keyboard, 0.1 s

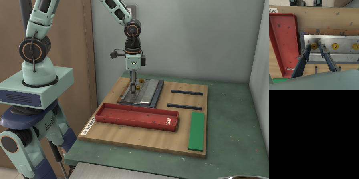R -7 567 1125, 0 100 1, -5 -1 100, 35. Base. Camera 644, 0 44 90, 100 0 0

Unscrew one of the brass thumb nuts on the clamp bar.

> e13
